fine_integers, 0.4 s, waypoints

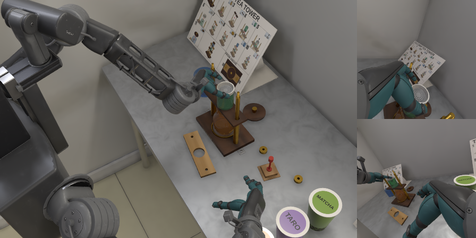R 391 -351 1003, 7 82 -57, 100 -9 0, 96, tips 15 -12 123, 21 106 124, 4 106 125, -13 107 122. L 636 -82 1043, 68 -39 -63, -49 -87 0, 47, tips 15 -4 124, 16 -89 126, 6 -44 74, -10 -40 66. Base. Camera -23 -696 2010, 38 50 -78, 73 -68 -8
39111,-35146,100339,-17245,-15853,-9014,9600,1494,-1204,12306,2109,10566,12424,397,10634,12532,-1252,10669,12162,63569,-8233,104328,25616,-6748,12276,4707,1501,-419,12436,1553,-8898,12563,646,-4353,7418,-988,-4031,6576,0,0,0

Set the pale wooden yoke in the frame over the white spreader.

39125,-35135,100347,-17247,-15846,-9004,9600,1492,-1200,12307,2113,10562,12425,393,10631,12533,-1256,10666,12164,60985,-6696,109891,25627,-6744,12257,4689,1500,-430,12438,1549,-8877,12564,647,-4363,7375,-989,-4066,6548,-1,11,1
